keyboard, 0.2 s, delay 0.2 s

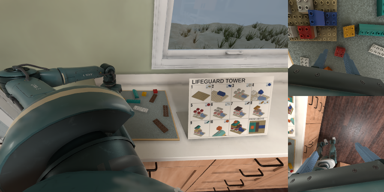R 445 33 -124, 0 100 0, 54 0 -84, 110. L -191 432 517, -1 100 1, 97 1 -25, 48. Base. Head 57 37. Camera 498, 0 60 80, 100 0 0

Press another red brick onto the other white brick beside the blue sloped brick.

L> f1
